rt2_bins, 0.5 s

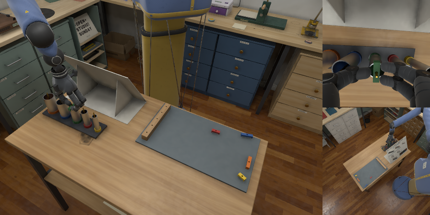R 474 -640 113, 3 3 -100, 69 72 5, 18, tips 0 -22 158, 15 18 160, -15 18 160. Base. Camera 1317 -474 853, -68 22 -70, 28 96 3

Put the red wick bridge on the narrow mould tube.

0 142 149 171 127 127 137 224 128 128 128 128 129 128 128 129 128 128 128 128
